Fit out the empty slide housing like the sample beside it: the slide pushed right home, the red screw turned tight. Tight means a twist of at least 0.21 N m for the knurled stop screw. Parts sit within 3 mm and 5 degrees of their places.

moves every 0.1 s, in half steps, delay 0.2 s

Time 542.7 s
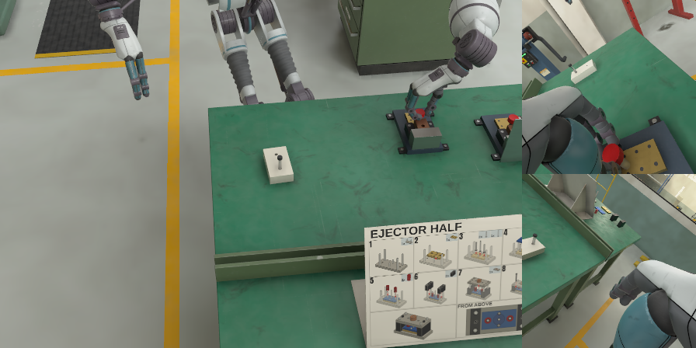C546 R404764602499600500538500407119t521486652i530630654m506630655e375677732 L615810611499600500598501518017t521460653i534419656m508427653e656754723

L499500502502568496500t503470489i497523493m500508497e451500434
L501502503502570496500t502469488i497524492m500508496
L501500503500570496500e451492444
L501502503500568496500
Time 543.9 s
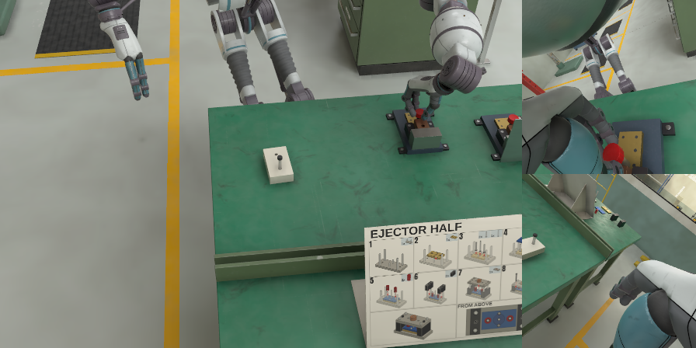C546 R403764602499600500538500407119t521486652i530630654m506630655e375677732 L613810611499600501559501420016t524460653i533418656m508429653e633753694

Lt499493498i500505499m500501499
Lt500501500i500499500m499500500
Lm500499500
Lt500501500m500499500
Li499500500m501498500
Lt500503500i500497500m501496500
Lt499507500i500495499m501489501
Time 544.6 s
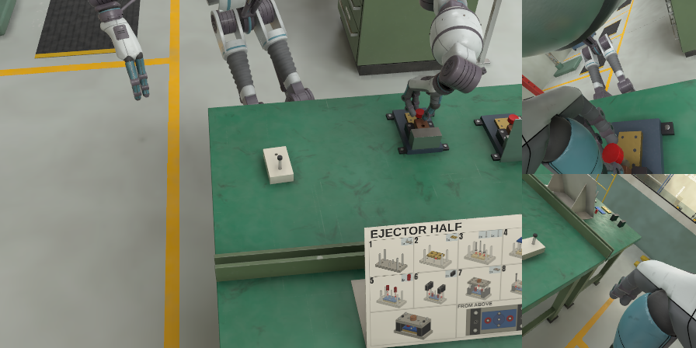C546 R403764602499600500538500407119t521486652i530630654m506630655e375677732 L613810611499600500559501419021t524463653i533416656m507428653e633753694

Lt499510500i500493499m501483501
Lt498507500i500497499m502484501
Li501500500m501492501
Li501502500m500500501
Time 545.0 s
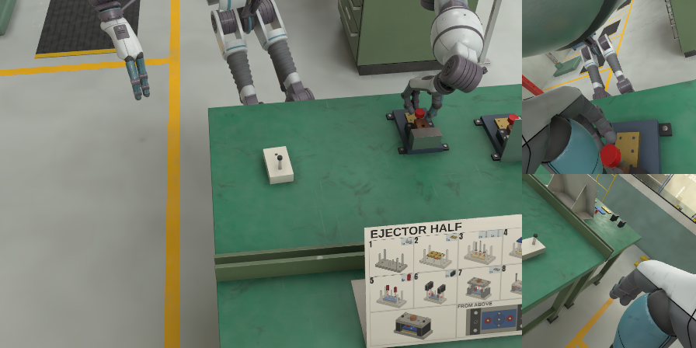C546 R404764602499600500538500407119t521486652i530630654m506630655e375677732 L614810611499600500559501419038t523470653i533410655m508413654e633753695

Lm500503500
Lm500503500
hold
hold
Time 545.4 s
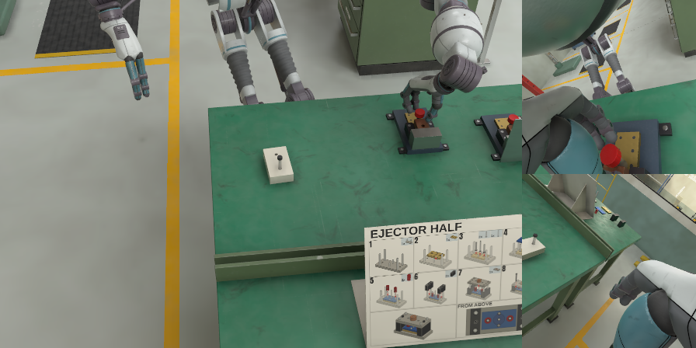C546 R404764602499600500538500407119t521486652i530630654m506630655e375677732 L614810611500600500559500419041t522473653i534411655m509411655e633753695

L499498502500484500500i500502500
L499496502500466500500t500499500m500501500
L502498501500442500500e535500538
L502500501499422502500
L502500501499412502500e561500568
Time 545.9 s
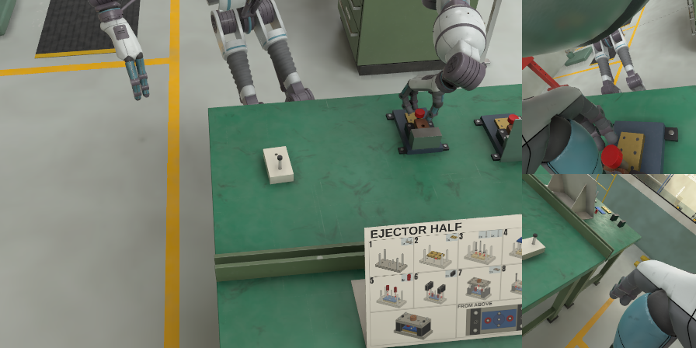C546 R403764602499600500538500407119t521486652i530630654m506630655e375677732 L614809611500600500572500430039t522472653i534413655m509412655e635753696

L504500500499410502500
L503498499497410501500e563490588
L502498501497414503500t500499500i500503500m500502500
L503500503497432503500i500502500m500501500
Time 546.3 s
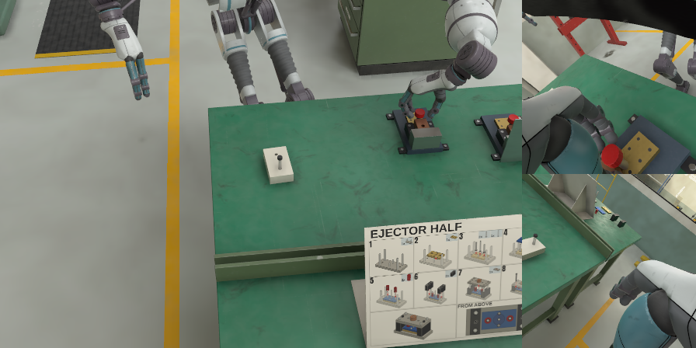C546 R404764602499600500538500407119t521486652i530630654m506630655e375677732 L614810611501600501599499486039t522472653i534413655m509412655e647753709

L505504503498452504500t500493499i499505499m500503499e530496554
L504502500498476504500t500499500i500503500m500502500
Lt499497500i500502500m500505500
Lt499495501i500501500m500507501
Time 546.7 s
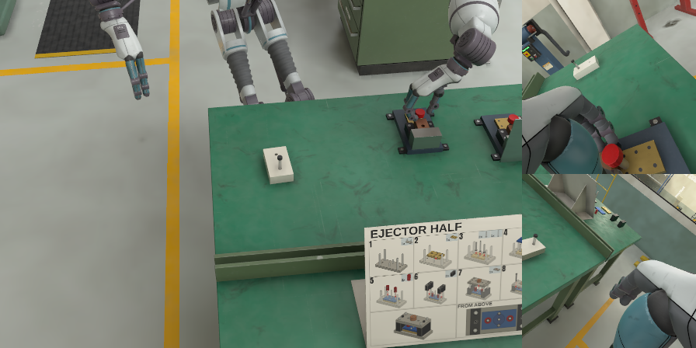C546 R404764602499600500538500407119t521486652i530630654m506630655e374677732 L615810611500600501595499530032t522468653i534416655m509415654e655751723

Lt500491500m500510500
Lt500489500m500505500
Lt500495500m500501500
Lt501494498i499506499m500505498
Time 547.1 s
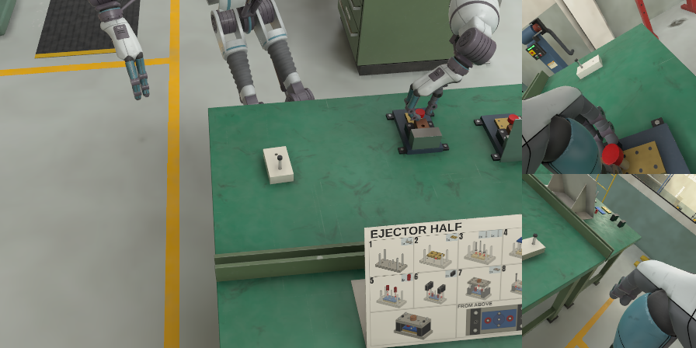C546 R404764602499600500538500407119t521486652i530630654m506630655e375677732 L615810611500600500595500531022t521462654i534417655m509423655e656751725

Lt502483494i498512497m499511495
Lt503472489i498517495m499517493
Lt502477492i498514496m499512495
L500500500500514500500t502479493i498512497m500510496
L500500500498532499500
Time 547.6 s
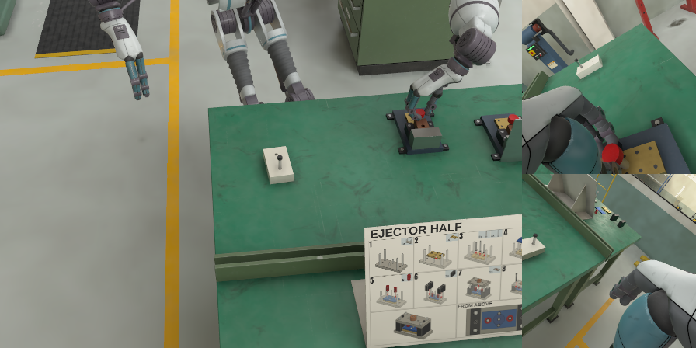C546 R404764602499600500538500407119t521486652i530630654m506630655e375677732 L615810611499600500595500531018t521460653i534418655m509425654e656751725

L498500499501552498500t502478492i498513496e470508446
L498500499501568498500t501475490i498516495m499511495
L497500501501576498500t499472489i498518495m499511495e450506426
L498500504501578498500t498471488i498520494
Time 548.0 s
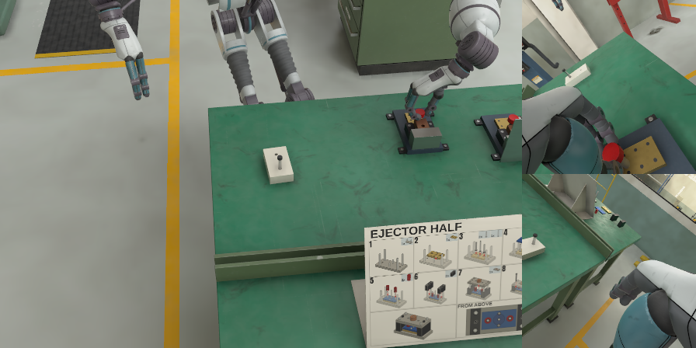C546 R404764602499600500538500407119t521486652i530630654m506630655e375677732 L615810611500600499599500510018t525460653i533417655m509426654e653753719

L497500505501578498500t496472489e444494430
L497500505502578496500m501506497
L497498505502580496500t493473489i498522493
L501498507502576496500e454496452
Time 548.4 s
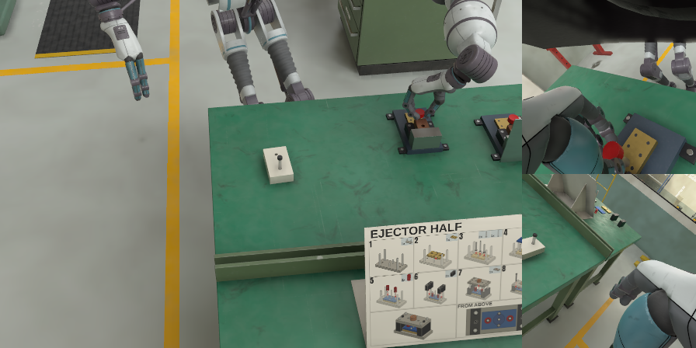C546 R403764602499600500538500407119t521486652i530630654m506630655e375677732 L614810610499600499590501457014t529458652i533415655m507431652e643754704

L503498508501548498500t495472489m500500499
L507496510501520498500t500472489i498525492m500500501
Lt506475490
hold
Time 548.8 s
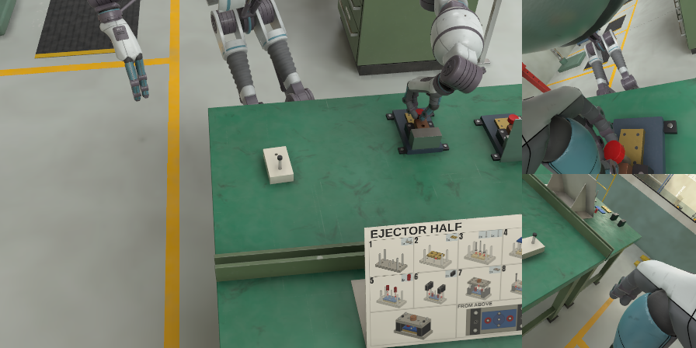C546 R403765602499600500538500407119t521486652i530630654m506630655e375677732 L613810610499600499561500421008t517454651i533416655m508436650e634754695

L510498507t506480494i498519495
Lt502493498i499506499m500499500
Lt500500499i499499500
L510500507501500498500t500500499
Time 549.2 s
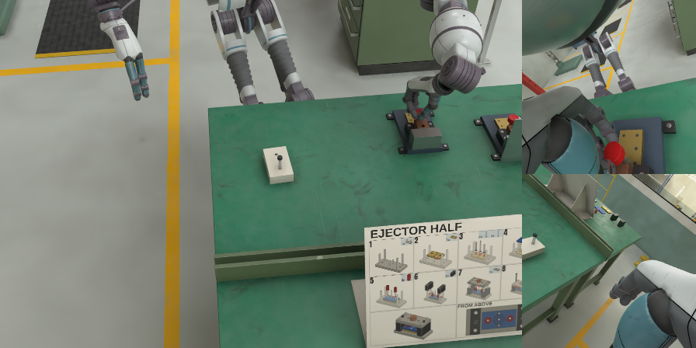C546 R403765602499600500538500407119t521486652i530630654m506630655e375677732 L613810610499600500560500420007t515454651i535417655m508437651e633754694

Lt501500500i499499500m500498500
Lt501500500i500499500m500497500
Lt501502500i500497500m500495501
Lt503509501i500494499m501485503
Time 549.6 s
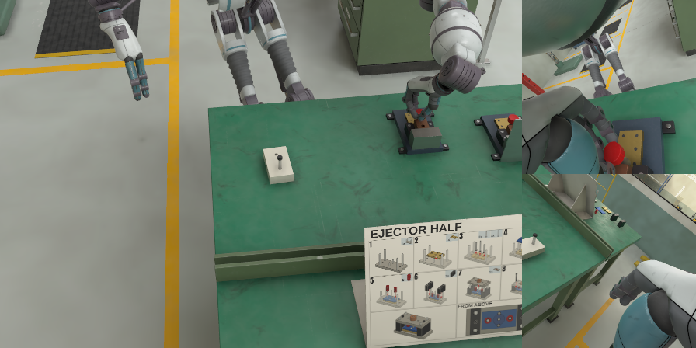C546 R403765602499600500538500407119t521486652i530630654m506630655e375677732 L613810610499600500560500420011t514457651i534415655m508437650e633754694

Lt506516502i500492499m501480503
Lm502470505
Lt504507501i500498500m503473503
Li500502500m501487501
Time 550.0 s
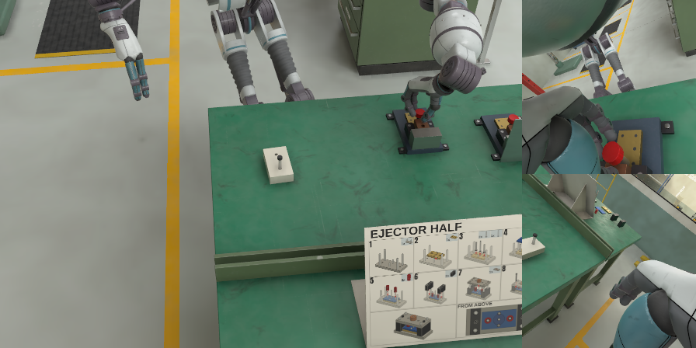C546 R404765602499600500538500407119t521486652i530630654m506630655e375677732 L614810611500600500560500420033t518468652i534407654m508421652e633753694

Li500503500m500502500
Lt501500500i500503500m499509500
Li500503500
Li500503500
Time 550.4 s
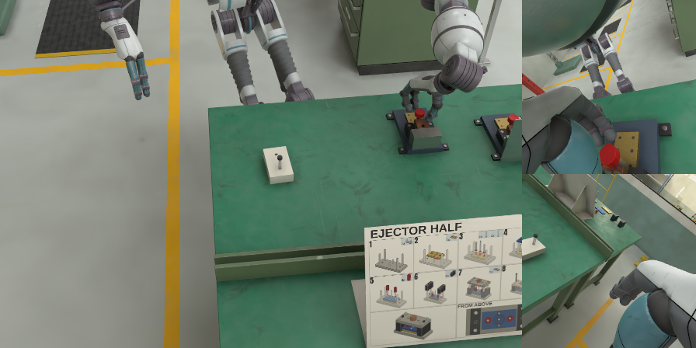C546 R404764602499600500538500407119t521486652i530630654m506630655e375677732 L614810611500600500560500420044t521472653i534408654m510406654e634753695

hold
L500498500500498500500
L499498502500486500500t500499500
L499496502500468500500t501493499i499504499m500503499e519498520
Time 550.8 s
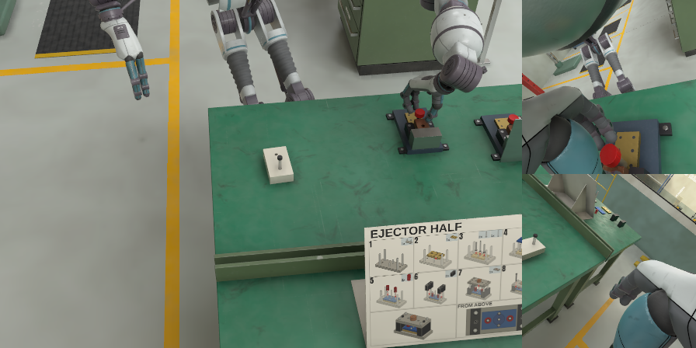C546 R404764602499600500538500407119t521486652i530630654m506630655e375677732 L614810611500600500560500420040t521472653i534412654m509411654e634753695

L502498501500442500500t500501500i499500500m500499500
L502498501499422502500t500495500i500503500m500503500e552502555
L502500501499412502500t499503501i501499501m500500501
L504498500499410502500t500498500i500501500m500501500e562492580
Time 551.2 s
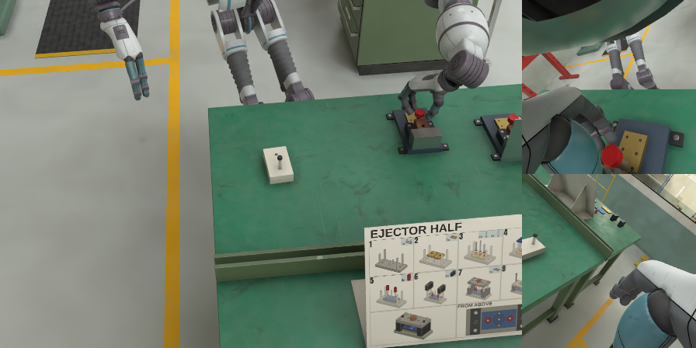C546 R403764602499600500538500407119t521486652i530630654m506630655e375677732 L614810611501600501581500442036t522469653i533413654m509412654e637753699

L503498499498410504500t500503500i500499500m500499500
L502498501497414503500t500499500i500502500m500501500
L504502502497432503500i500501500m500500501e544492571
L505502503497454503500t501492498i500504499m500503499
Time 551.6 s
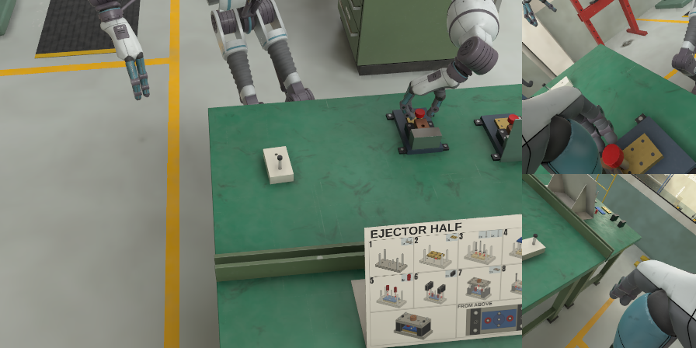C546 R404764602499600500538500407119t521486652i530630654m506630655e375677732 L614810611501600501600499503036t521469653i533414654m509413654e650752714

L502500501497476503500t500499500i500502500m500502500
L502504501499492502500t500497500i500505500m500505500
Lt499495502i500498501m500507501
Lt499491501i500498500m500510500
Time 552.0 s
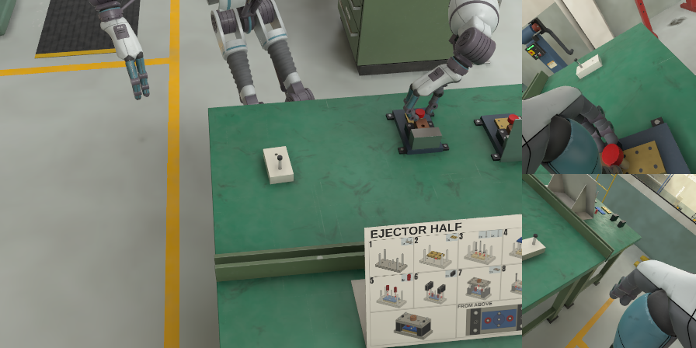C546 R404764602499600500538500407119t521486652i530630654m506630655e375677732 L615810611500600500595500531030t522466652i534416654m509415654e656751725

L500500500t500499499i500503499m500501499
Lt501490496i499510498m500503498
Lt503481492i498515497m499507496
L500500500500502500500t502483494i498511497m499507497
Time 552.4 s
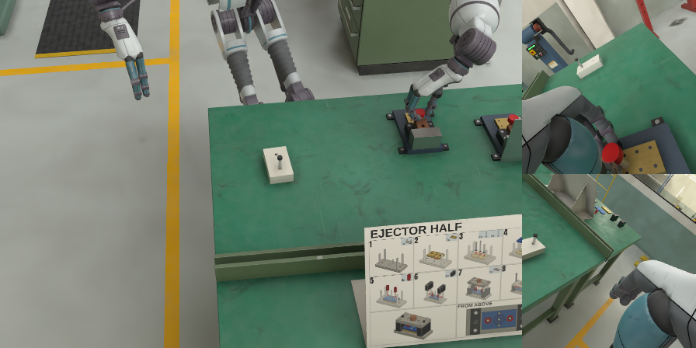C546 R404764602499600500538500407119t521486652i530630654m506630655e375677732 L615810611500600500595500531023t521462653i534416654m509422654e656751725

L500500500500514500500t502481494i498513497m500507498
L500500500500532500500
L498500499501552498500t503480493i499515496e470504451
L497500501501568498500t502477492i498517495m500506497
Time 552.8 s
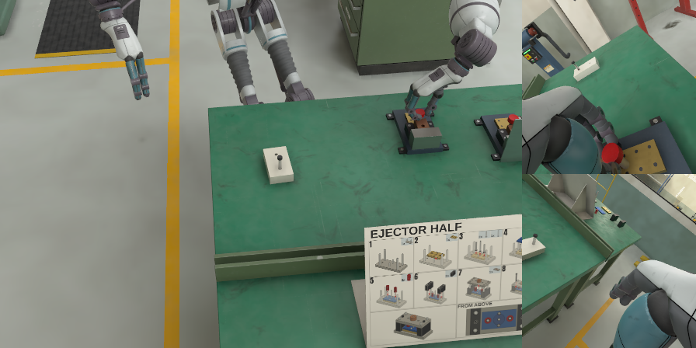C546 R404764602499600500538500407119t521486652i530630654m506630655e375677732 L615810611499600500597501524018t522460652i533417655m508425653e656752724

L497500501501576498500t500474490i498519494m500506497e449504424
L497500503501578498500t498473490i497520494
L497498505502578496500t496473490i498522494m500505498e444498430
L499498506502578496500i498523493m500502499
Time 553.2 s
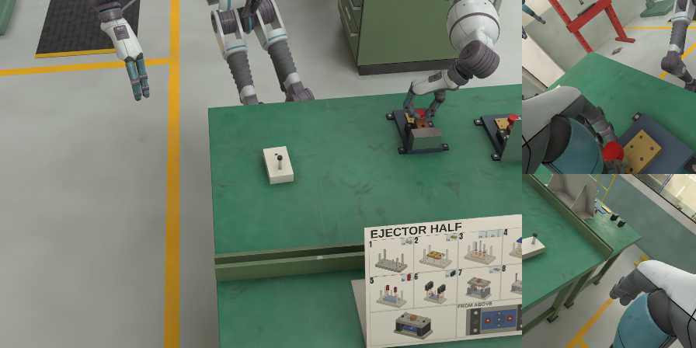C546 R404765602499600500538500407119t521486652i530630654m506630655e375677732 L614810610499600499597501477016t526459652i533416655m508430651e648754711

L498498508502580496500e447494443
L500498509501574498500t498473489i497526492e456492453
L503498508502548496500t499472489m501498502e472492474
L507498510502520496500
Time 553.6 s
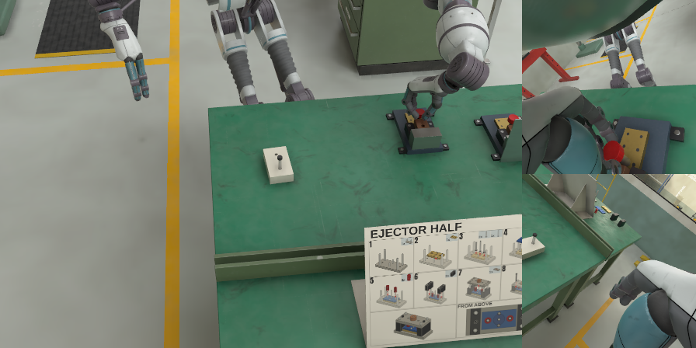C546 R403765602499600500538500407119t521486652i530630654m506630655e375677732 L613810610499600499570500429012t523457652i534415655m508435649e637754698

L509498509
hold
Lt503479493i499520495
Lt501493498i500507498m500499500
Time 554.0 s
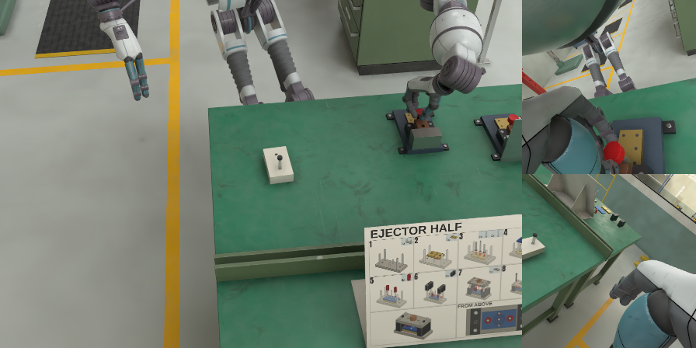C546 R403765602499600500538500407119t521486652i530630654m506630655e375677732 L613810610499600500560500420011t519457652i533416656m508435650e633753694

Lt500501500i499500500
Li499499500
Lt500501500
Li500499500m500497501
Lt501502500i500497500m501495501
Lt501508500i500494499m501485503
Lt502514501i501493499m501480504
Lt502511501i501496499m501475505
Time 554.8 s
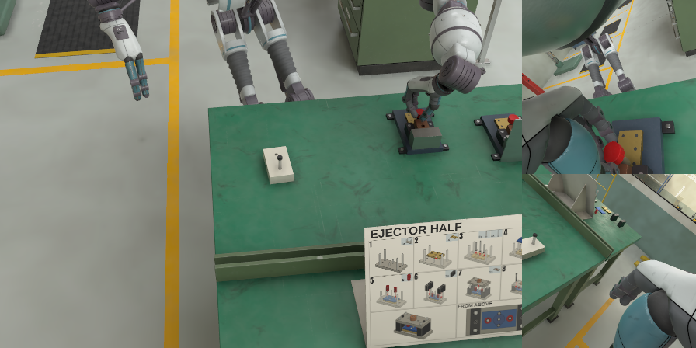C546 R403765602499600500538500407119t521486652i530630654m506630655e375677732 L613810610500600500560500420015t519460652i533413656m508436649e633753694

Lt501505501i501500500m502474504
Li500503500m501487502
Li500503500m500500501
Li500503500m499507500
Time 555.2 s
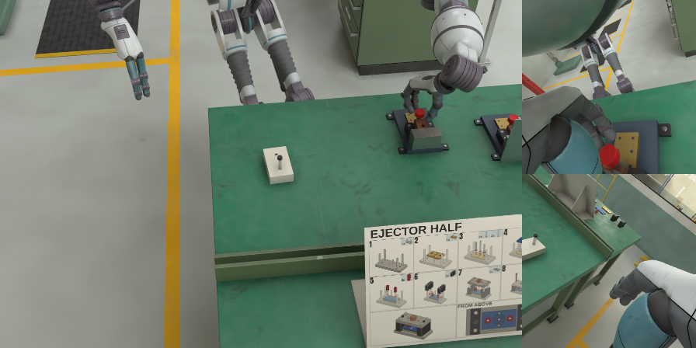C546 R404764602499600500538500408119t521486652i530630654m506630655e375677732 L615810612500600500560500420043t521472653i534408655m509409654e634753695

Lm500507500
hold
hold
L499498502500484500500i500501500m500501500
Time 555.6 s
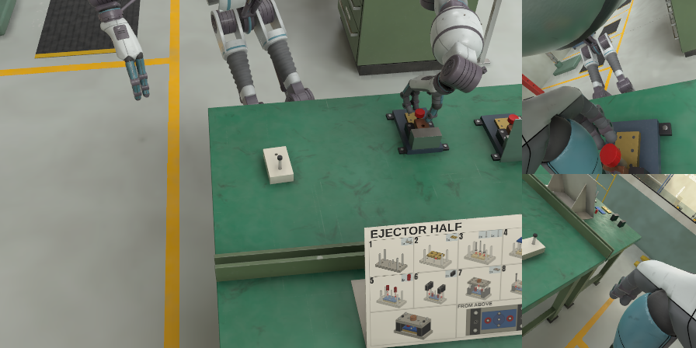C546 R403764602499600500538500407119t521486652i530630654m506630655e375677732 L614810611500600500559500420041t521472653i534411655m509410655e634753695

L497496501500466500500
L499498502499448502500e533500533
L502498501499436502500
L504498500499428502500
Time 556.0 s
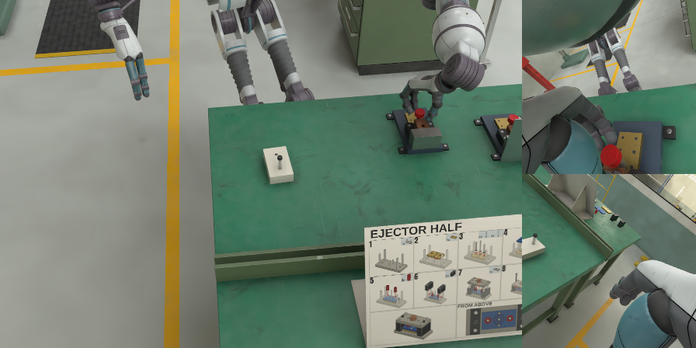C546 R403764602499600500538500407119t521486652i530630654m506630655e375677732 L614810611501600500568500427039t521472653i534412655m509412655e636753697

L503500499499428502500t500498500i500503500m500502500e550500558
L504502500499440502500
L504502500499456502500t501490498i500506498m499505498
L504502500499476502500t500497500i500503500m500503500
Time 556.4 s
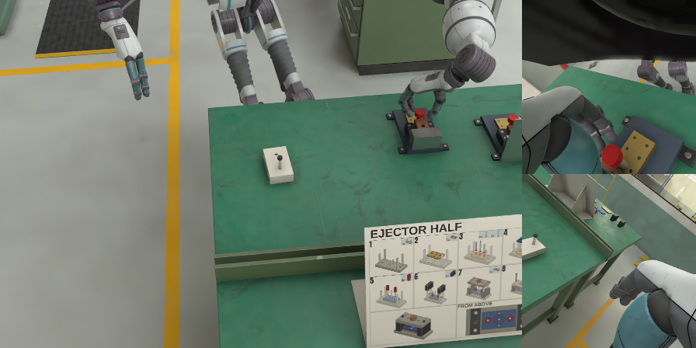C546 R404764602499600500538500407119t521486652i530630654m506630655e375677732 L614810611501600501595499468038t521472653i534413655m509413655e645753707

Lt500496500i500501500m500505500
Lt500496501i500499500m500507501
L500502500497500501500t500491500m500510500
Lt500496499i499505499m500502499
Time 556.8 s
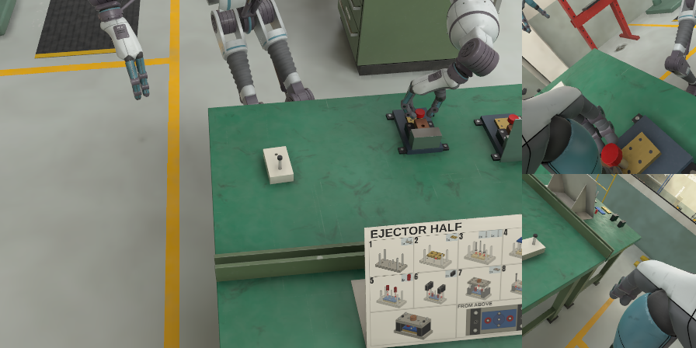C546 R404764602499600500538500407119t521486652i530630654m506630655e375677732 L615810611500600501599500488030t521466653i534416655m509417654e649754712

Lt501487495i499510498m500505496
Lt503476491i498515497m499510494
L500500500500502500500t503474490i498516496m499512494
L500498500500516500500t503473490i498517495m499513495
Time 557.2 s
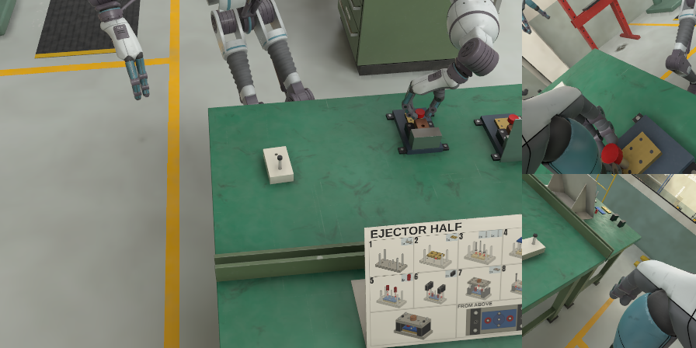C546 R404764602499600500538500407119t521486652i530630654m506630655e375677732 L614810611500600500599500488021t521461653i534417654m509422654e649754713

L500500500500532500500i498518495e477494469
L500500500501546498500m500511496
L499498502501556498500
L499500502501562498500
